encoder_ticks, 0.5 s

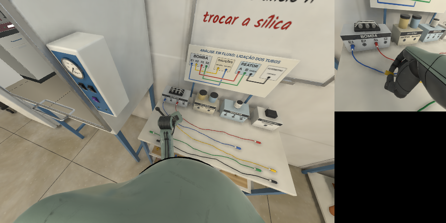R joints -24 1 126 -19 -90 65, 550 160 61, 23 38 -90, 78 -62 -7, 0, tips 22 42 128, 25 66 130, 8 54 76, -14 51 68. Torso joints 583. Base. Camera 101 25 756, 58 21 -79, 34 -94 0
1781,2057,3484,1835,1024,2787,0,22,42,128,25,66,130,8,54,76,-14,51,68,583,0,0,2048

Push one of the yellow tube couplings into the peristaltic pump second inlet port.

1696,2188,3325,1682,920,3040,0,26,67,113,31,42,113,8,54,76,-14,51,68,583,0,0,2048
